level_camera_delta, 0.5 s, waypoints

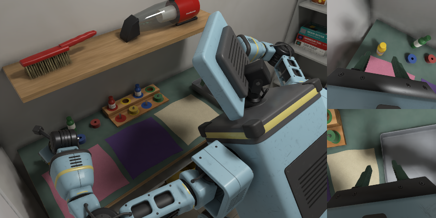R 209 767 1061, -22 95 22, 72 0 69, 57. L -424 778 626, -52 76 39, 60 0 80, 61. Base. Camera 881, 0 67 74, 100 1 0

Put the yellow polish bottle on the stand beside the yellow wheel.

R500500500 L472542521500500500497 B500500500
